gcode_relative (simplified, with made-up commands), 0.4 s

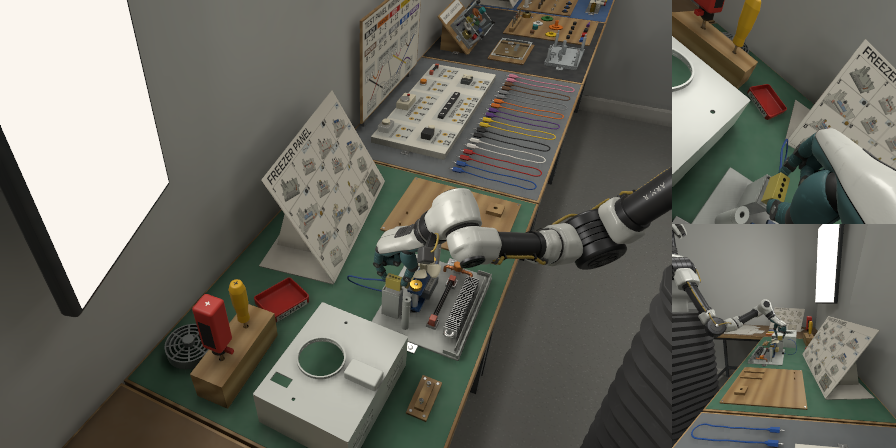R 474 -420 111, 0 0 -100, 71 -71 0, 14, tips 15 26 124, 16 66 125, 7 45 63, -10 43 56, -22 42 51. Base. Camera 814 304 927, -22 -73 -64, -95 32 -3

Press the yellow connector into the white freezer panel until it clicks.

G91 G1 X0.1 Y0.6 Z-0.8 A0.0 B0.0 C0.0 S0.3
